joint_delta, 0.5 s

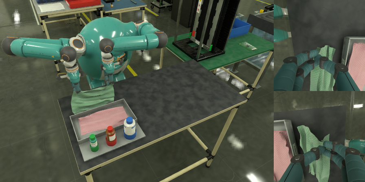R joints 86 115 -38 134 116 -89 -124, 348 -330 97, -2 0 -100, -99 12 2, 0, tips 0 4 142, 12 17 144, -12 15 146. L joints 135 19 -71 90 -76 94 95, 365 -149 98, -2 0 -100, 99 -13 -2, 0, tips 0 -3 143, 12 -10 144, -12 -1 146. Torso joints 323. Base. Camera 1188 -483 798, -64 40 -66, 52 85 1

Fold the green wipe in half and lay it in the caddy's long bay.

R557460579426546372506500t500509495i500498499m500488496 L560510539449537550478501t500490494i500504498m500512495 B500500500
